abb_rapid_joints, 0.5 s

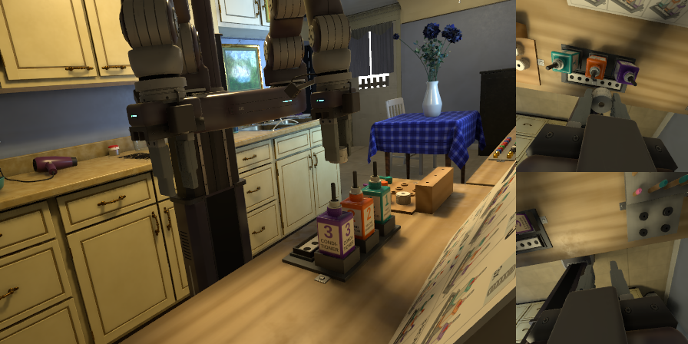R joints 39 19 23 122 0 16 -40, 285 -374 228, -1 1 -100, 1 -100 -1, 30. L joints -39 44 -1 112 -2 25 41, 368 -54 213, 1 1 -100, 2 -100 -1, 36. Torso joints 878. Base. Camera 715 -634 347, -69 69 -23, 72 68 -11
T_ROB_R: MoveAbsJ [39.4,19.4,23.0,122.0,0.0,16.0,-40.2], vmax, fine, tool0;
T_ROB_R: g_MoveTo 30.1;
T_ROB_L: MoveAbsJ [-38.7,44.2,-1.4,112.1,-1.8,25.0,41.3], vmax, fine, tool0;
T_ROB_L: g_MoveTo 35.6;
Set_torso [877.5];
Set_base [0.0,0.0,0.0];

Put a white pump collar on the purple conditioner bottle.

T_ROB_R: MoveAbsJ [39.3,19.3,23.1,122.2,0.0,15.9,-40.2], vmax, fine, tool0;
T_ROB_L: MoveAbsJ [-43.4,55.7,-3.3,95.9,-0.8,31.4,45.0], vmax, fine, tool0;
T_ROB_L: g_MoveTo 31.6;
Set_base [0.1,0.0,0.0];
